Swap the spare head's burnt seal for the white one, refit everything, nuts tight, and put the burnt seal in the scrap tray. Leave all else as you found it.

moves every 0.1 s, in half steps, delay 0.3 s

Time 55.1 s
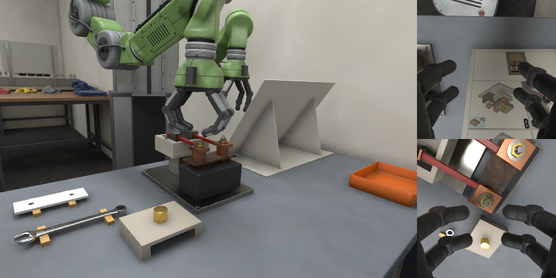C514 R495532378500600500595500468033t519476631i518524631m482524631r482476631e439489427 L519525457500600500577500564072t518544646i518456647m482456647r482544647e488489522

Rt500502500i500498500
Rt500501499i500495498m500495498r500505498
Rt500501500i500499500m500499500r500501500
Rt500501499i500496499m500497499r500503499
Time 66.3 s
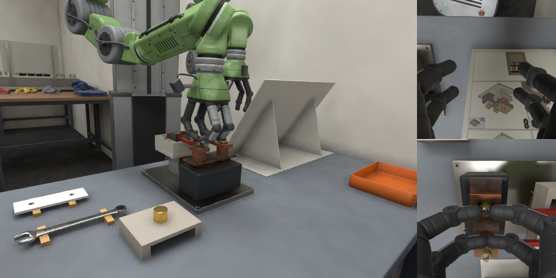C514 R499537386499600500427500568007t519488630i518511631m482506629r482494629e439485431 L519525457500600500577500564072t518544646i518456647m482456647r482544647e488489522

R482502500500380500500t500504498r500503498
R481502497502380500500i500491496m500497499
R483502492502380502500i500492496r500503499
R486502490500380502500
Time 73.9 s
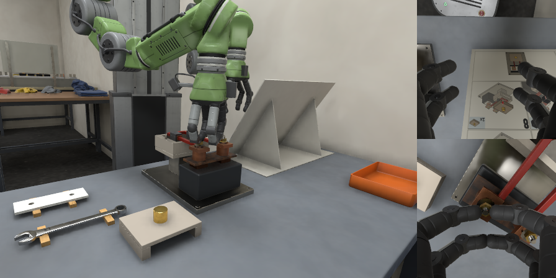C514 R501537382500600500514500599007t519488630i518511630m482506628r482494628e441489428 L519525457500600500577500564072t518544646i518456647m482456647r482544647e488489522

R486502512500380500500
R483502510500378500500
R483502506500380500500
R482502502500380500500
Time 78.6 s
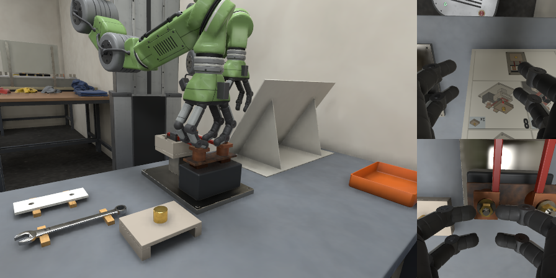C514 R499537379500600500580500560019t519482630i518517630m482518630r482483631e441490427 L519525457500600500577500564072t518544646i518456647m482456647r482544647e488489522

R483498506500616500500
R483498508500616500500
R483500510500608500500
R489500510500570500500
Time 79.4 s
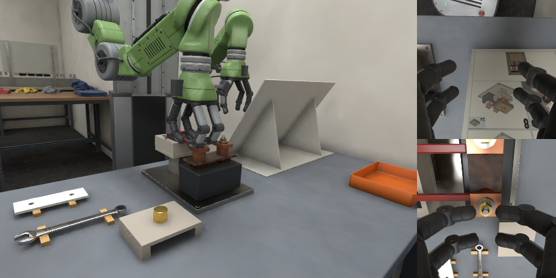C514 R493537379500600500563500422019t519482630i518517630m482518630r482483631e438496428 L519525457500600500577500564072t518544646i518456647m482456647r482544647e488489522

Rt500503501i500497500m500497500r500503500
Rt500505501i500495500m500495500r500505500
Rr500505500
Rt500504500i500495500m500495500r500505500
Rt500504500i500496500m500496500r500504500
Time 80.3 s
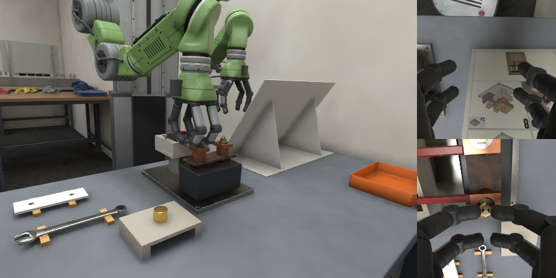C514 R493537379500600500561500421009t519488631i518512631m482511631r482489631e438496428 L519525457500600500577500564072t518544646i518456647m482456647r482544647e488489522

R500498500500490500500t500503500m500497500
R502498500500476500500
R506500497500438500500t500504499i500494497m500497499r500502499
R511500494500402500500t500505498i500492496m500496499r500504499
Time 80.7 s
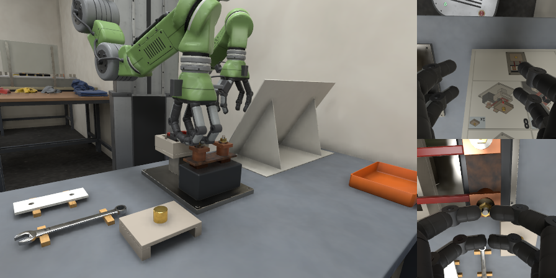C514 R493537379500600500562500422008t519487629i518511630m482508628r482493628e438496428 L519525457500600500577500564072t518544646i518456647m482456647r482544647e488489522

R515500494500384500500i500491495m500496498r500505498
R518500498500380500500
R516500502498380500500
R517500506498380500500
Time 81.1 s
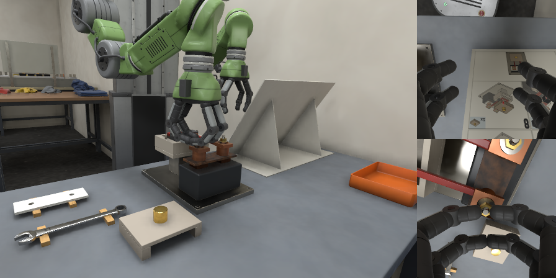C514 R495536378500600500592500462007t519488630i518511631m482506628r482494628e439494427 L519525457500600500577500564072t518544646i518456647m482456647r482544647e488489522

R516500510500380500500
R514500512500380500500
R510500515500380498500
R506500517500380498500
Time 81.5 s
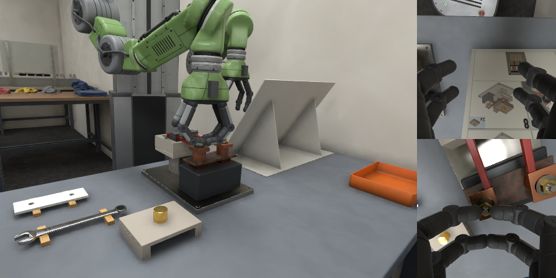C514 R499536378499600500589501545007t519488630i518511630m482506628r482494628e441491426 L519525457500600500577500564072t518544646i518456647m482456647r482544647e488489522

R502500518500380500500
R500500518500380500500
R497500519500380500500
R492500517500380500500
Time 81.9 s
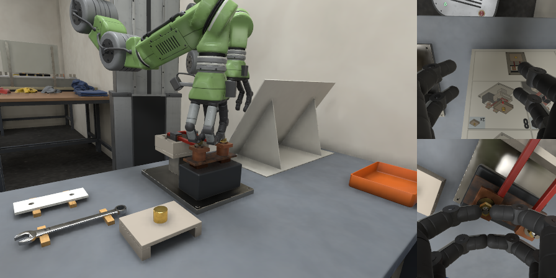C514 R501536381500600500525500597007t519488630i518511631m482506628r482494628e442489427 L519525457500600500577500564072t518544646i518456647m482456647r482544647e488489522

R488500516500380500500
R486500512500380500500
R483500510500380500500
R483500506500380500500i500490494m500496498
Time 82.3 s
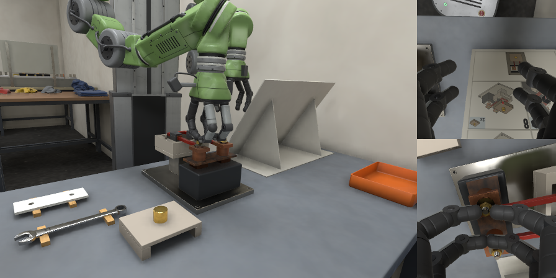C514 R500536385499600500443500582007t519488630i518512631m482506628r482494628e440487430 L519525457500600500577500564072t518544646i518456647m482456647r482544647e488489522

R482500502502380500500
R482500499502380500500
R483502494500380500500
R485502492500380500500
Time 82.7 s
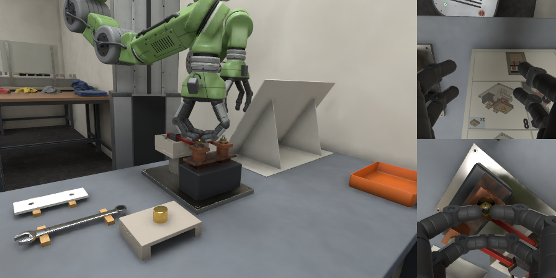C514 R497536387500600499401500510007t519488630i518512631m482506628r482494628e436485432 L519525457500600500577500564072t518544646i518456647m482456647r482544647e488489522

R486500488500380500500
R490500487500386500500
R495500491500426500500
hold
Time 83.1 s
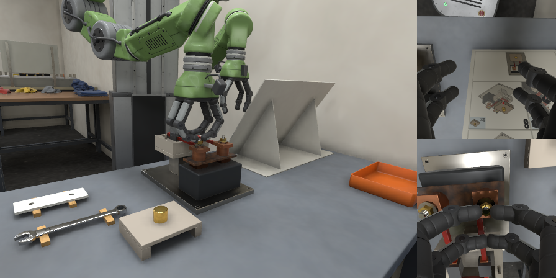C514 R493536386500600500427500432007t519488630i518512630m482506628r482494628e434482433 L519525457500600500577500564072t518544646i518456647m482456647r482544647e488489522

R500500500500496502500
hold
hold
Rt500503499i500492495m500497498r500503498
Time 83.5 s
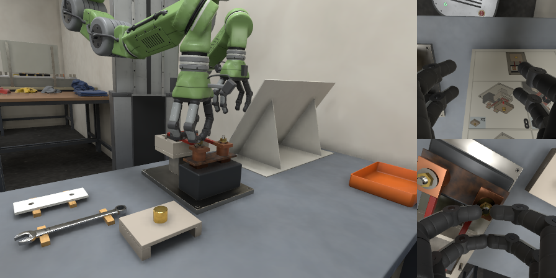C514 R492536384500600500463500407007t519488630i518512630m482506628r482494628e433480433 L519525457500600500577500564072t518544646i518456647m482456647r482544647e488489522

Rt500501500i500497499m500499500r500501500
Rt500499500i500501500m500501500r500499500
Rt500498500
Rt500497500i500503500m500502500r500498500
Rt500497500i500503500m500503500r500497500
Rt500495500i500506500m500507500r500493500
Rt500497500i500504500m500508501r500492501
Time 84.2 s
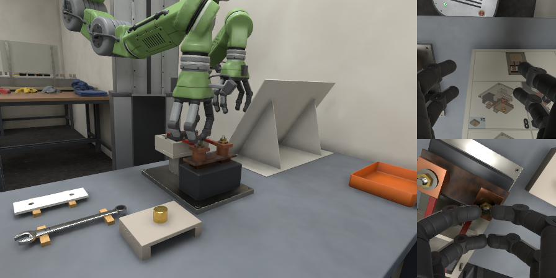C514 R492536384500600500462500407009t519487630i518512630m482508629r482493629e434480433 L519525457500600500577500564072t518544646i518456647m482456647r482544647e488489522

hold
Rr500495501
R498500502500504500500m500502501r500497501
R501500506500528500500
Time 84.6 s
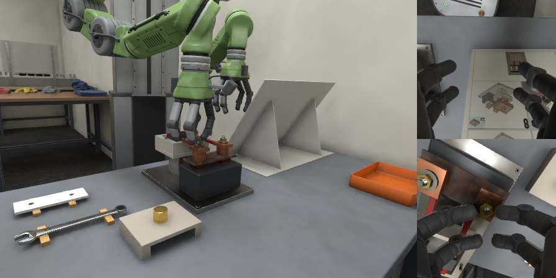C514 R492536384500600500462500407019t519482630i518517630m482514629r482486629e434480433 L519525457500600500577500564072t518544646i518456647m482456647r482544647e488489522

R503500510500558500500m500501501r500499501
R508498511498588498500
R512498511498606500500
R514498510500614500500
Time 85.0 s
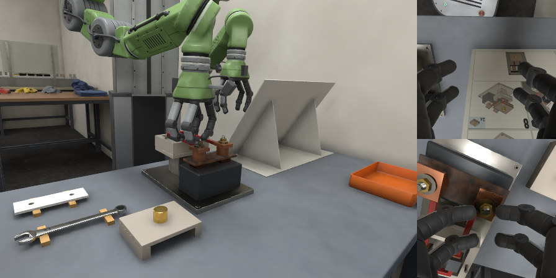C514 R493536385500600500450500413019t519482630i518518631m482517630r482483630e434480433 L519525457500600500577500564072t518544646i518456647m482456647r482544647e488489522

R515500508500616500500
R517500504500616498500
R516498500500616498500
R516498496500616500500
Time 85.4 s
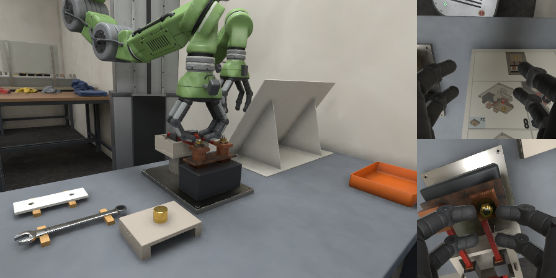C514 R495536386500600500405500470019t519482630i518518631m482517630r482482630e435483433 L519525457500600500577500564072t518544646i518456647m482456647r482544647e488489522

R513500494500616500500
R513498490500616500500
R510498486500616500500
R506498485500616500500
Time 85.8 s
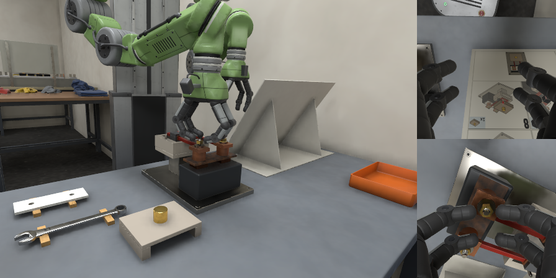C514 R499536386500600500413500550019t519482630i518518631m482517630r482482630e437486432 L519525457500600500577500564072t518544646i518456647m482456647r482544647e488489522

R502500486500616498500
R500500484500616498500
R496500484500616500500
R492498485500614500500
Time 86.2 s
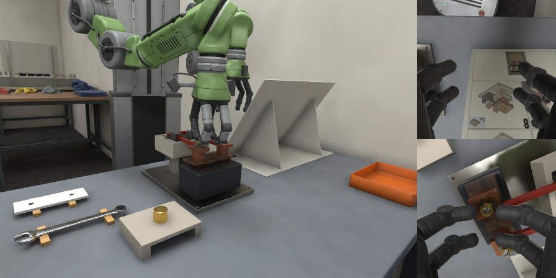C514 R501536383500600500479500598019t519482630i518518631m482517630r482482630e441488429 L519525457500600500577500564072t518544646i518456647m482456647r482544647e488489522

R488498486500614500500
R486498488500616500500
R485498492500616500500
R481500497500616500500
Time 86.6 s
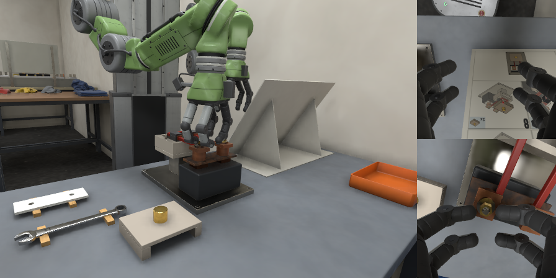C514 R500536380500600500557500582019t519482630i518518631m482517630r482482630e442490427 L519525457500600500577500564072t518544646i518456647m482456647r482544647e488489522

R480498499500616500500
R480498503500616500500
R483500506500616500500
R483500508500614500500
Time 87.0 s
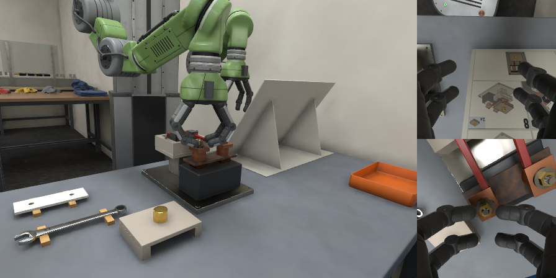C514 R497536378500600500599500513019t519482630i518518631m482517630r482482630e441493426 L519525457500600500577500564072t518544646i518456647m482456647r482544647e488489522

R485498510500608500500
R491498509500570500500
hold
R498500502500504500500
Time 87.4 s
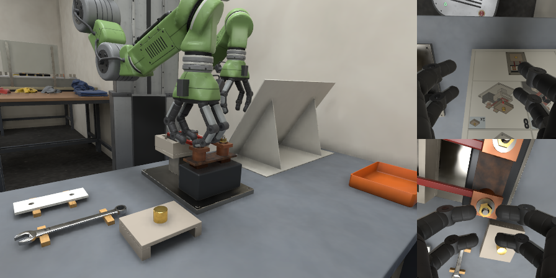C514 R494536379500600500577500436019t519482630i518518631m482517630r482482630e439496427 L519525457500600500577500564072t518544646i518456647m482456647r482544647e488489522

R498500500
hold
Rt499503500i500497500m500497500r500503500
Rt499505500i500495500m500495500r500505500
hold
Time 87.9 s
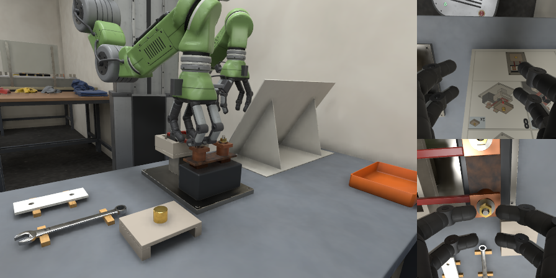C514 R493536379500600500561500421019t519482630i518518631m482517630r482482630e438497428 L519525457500600500577500564072t518544646i518456647m482456647r482544647e488489522

Rt500504500i500495500m500495500r500505500
Rt500498500i500495500m500495500r500505500
Ri500495500m500495500r500505500
Ri500500499m500495500r500505500
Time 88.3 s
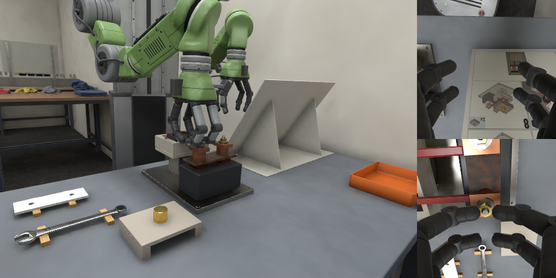C514 R493536379500600500561500421011t518487630i518513631m482513631r482487630e438497428 L519525457500600500577500564072t518544646i518456647m482456647r482544647e488489522

Ri500501499m500495500r500505500
Rt500501500i500498499m500499499r500501499
Rt500504499i500494498m500497498r500503498
Rt500505498i500492497m500496496r500504496
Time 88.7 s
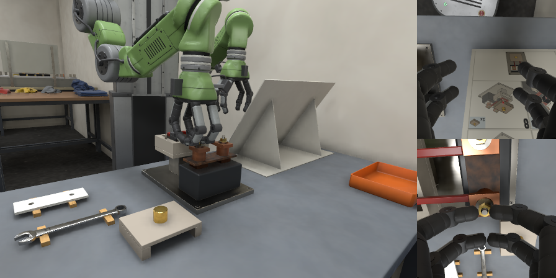C514 R493536379500600500561500421011t518485630i518511631m482507631r482492631e438497428 L519525457500600500577500564072t518544646i518456647m482456647r482544647e488489522

Ri500493497m500496497r500504497
R498500502500498500500i500493497m500496498r500504498
R498500502500490500500
R500500500500474500500
R505500495500438500500
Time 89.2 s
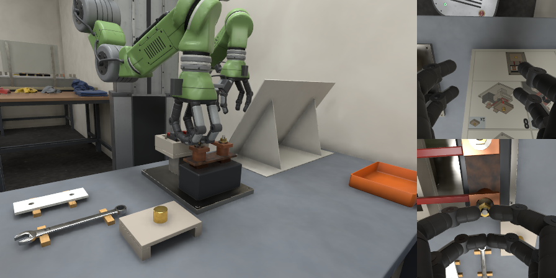C514 R493536379500600500561500421008t518487630i518511630m482506629r482494629e438496428 L519525457500600500577500564072t518544646i518456647m482456647r482544647e488489522

R509500495500404500500
R513500494500384500500
R516500498498380500500
R514500502498380500500
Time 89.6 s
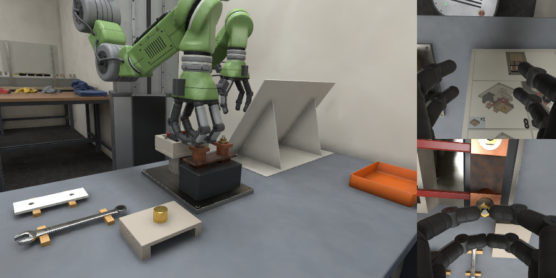C514 R494536379500600500577500436008t518487630i518511631m482506630r482494629e439496427 L519525457500600500577500564072t518544646i518456647m482456647r482544647e488489522

R515500504500380500500
R513500508500378500500
R512500511500378500500
R508500513500380500500
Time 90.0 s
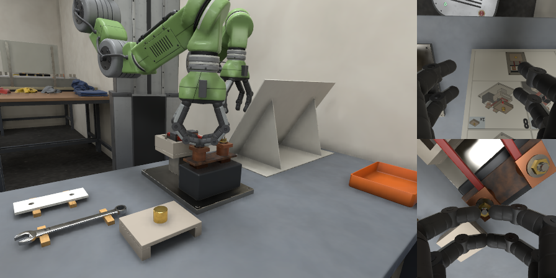C514 R497536378500600500599500514008t518487630i518510631m482506630r482494629e441493426 L519525457500600500577500564072t518544646i518456647m482456647r482544647e488489522

R506500515500380498500
R502500516500380498500
R500500516500380498500
R496500517498380500500
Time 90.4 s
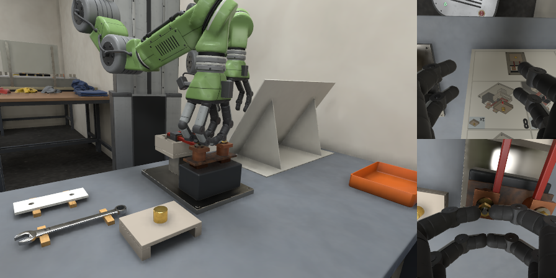C514 R500536380499600500554500584008t518487630i518511631m482506630r482494629e442490427 L519525458500600500577500564072t518544646i518456647m482456647r482544647e488489522

R492500515500380500500
R490500514500378500500
R488500512500378500500
R485500508500380500500
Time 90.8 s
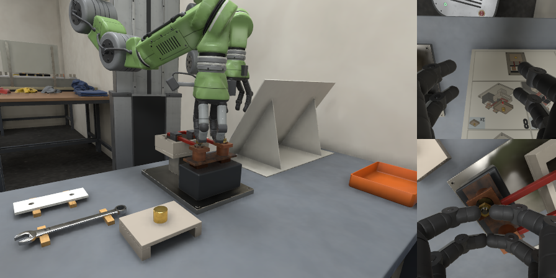C514 R501536384500600500472500596008t518487630i518511631m482506630r482494629e441489429 L519525458500600500577500564072t518544646i518456647m482456647r482544647e488489522

R483500506500380500500
R482500502500380500500
R482500499502380500500
R483500494502380500500t500503499i500491495m500495497r500505497
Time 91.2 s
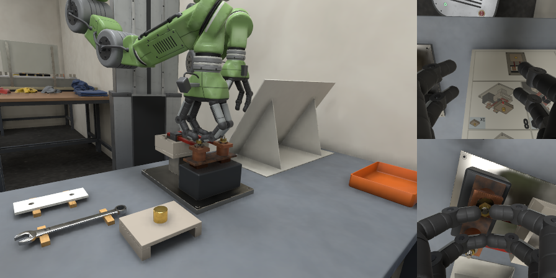C514 R498536386499600500409500541008t518487630i518511631m482506630r482494629e438487432 L519525458500600500577500564072t518544646i518456647m482456647r482544647e488489522

R485500492500380500500
R486500490500380500500
R490500487500388500500t500504499i500489495m500493497r500507497
R495500493500426500500
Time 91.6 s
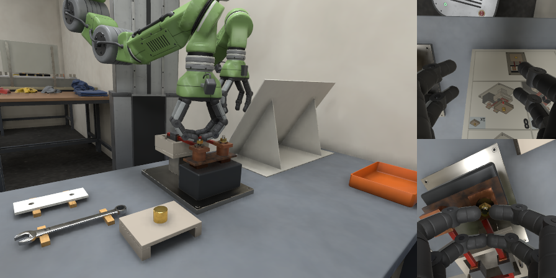C514 R494536386500600500409500458008t518487630i518511631m482506629r482494629e435484433 L519525457500600500577500564072t518544646i518456647m482456647r482544647e488489522

R498502498
hold
R498502502500500502500t500505498i500489494m500493496r500507496
hold
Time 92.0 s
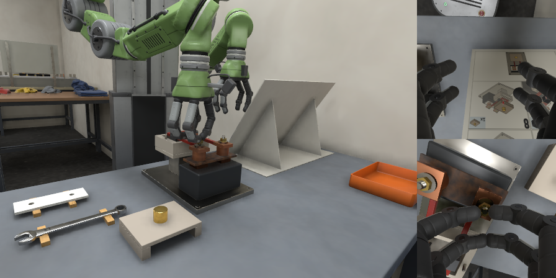C514 R492536384500600500460500408007t518487630i518510631m482506630r482494630e433481433 L519525457500600500577500564072t518544646i518456647m482456647r482544647e488489522

hold
R500490502
R500480502500502500500
R500472502500504500500
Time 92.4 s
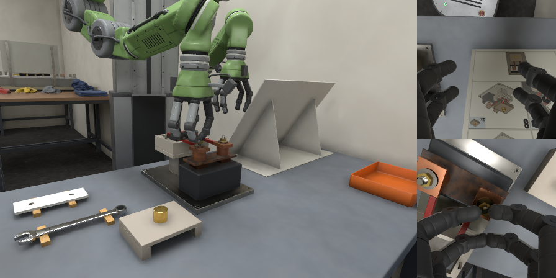C514 R492536384500600500463500407007t518487630i518510631m482506630r482494630e434481433 L519525457500600500577500564072t518544646i518456647m482456647r482544647e488489522

R502470500500510500500t501507497i500489494m500492496r500508496
R506474487500530500500
R513478474500556500500
R520484457500584500500
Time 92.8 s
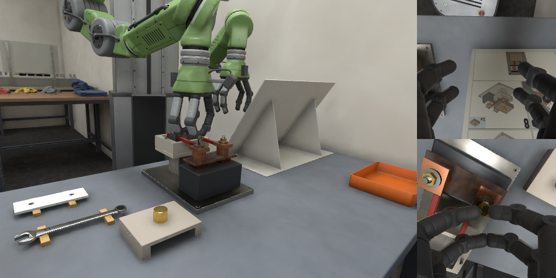C514 R492533384500600500462500407007t518487632i518509631m482506630r482494630e434480433 L519525457500600500577500564072t518544646i518456647m482456647r482544647e488489522

R527492448500602500500
R529510444500612500500t499508494
R529528444498616500500
R527546444498616500500
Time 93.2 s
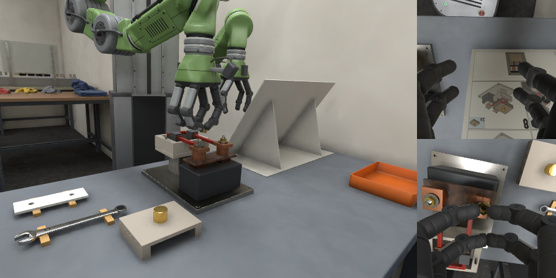C514 R495528379500600500431500427007t519486633i518509631m482506630r482494630e438478428 L519525458500600500577500564072t518544646i518456647m482456647r482544647e488489522

R527558446498612498500
R522574455498596498500
R519588463498580498500
R516596470498566498500
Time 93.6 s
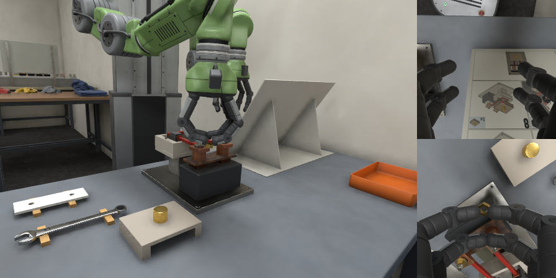C514 R501533367499600501400499500007t518486632i518509631m482505630r482494630e446480419 L519525457500600500577500564072t518544646i518456647m482456647r482544647e488489522

R514594472495558497500
R509578479495546497500
R506558485498534498500
R503530492498520498500
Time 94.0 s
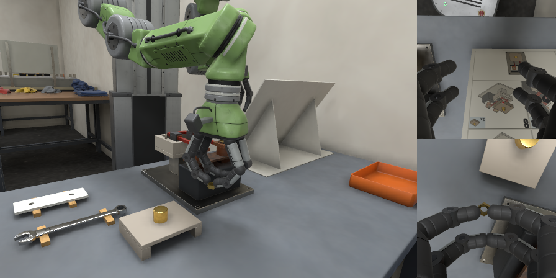C514 R506551358499600501418498557007t518486632i518509631m482505630r482494630e452482411 L519525457500600500577500564072t518544646i518456647m482456647r482544647e488489522

R502510498
hold
Ri500490495
R498500502
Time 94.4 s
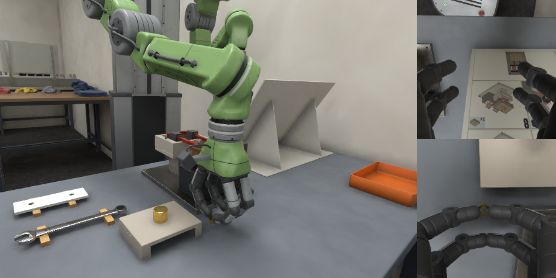C514 R508563354499600501435499576007t518487632i518509631m482505630r482494630e456480407 L519525457500600500577500564072t518544646i518456647m482456647r482544647e488489522

R498508500
R498516500
R498518500
R498514502
